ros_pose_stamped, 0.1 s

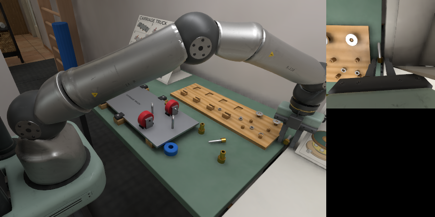R 640 -342 -13, 0 0 -100, 12 -99 0, 24. Base. Camera 27 -465 423, 53 65 -55, 78 -62 1
pose: {position: {x: 0.6397, y: -0.3417, z: -0.0126}, orientation: {x: 0.998, y: 0.063, z: 0.001, w: 0.001}}
gripper: {position: 0.0244}
base: {forward: 0.0000, left: 0.0000, turn_left: 0.000}

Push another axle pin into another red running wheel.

pose: {position: {x: 0.6399, y: -0.3417, z: -0.0124}, orientation: {x: 0.998, y: 0.062, z: 0.001, w: -0.004}}
gripper: {position: 0.0084}
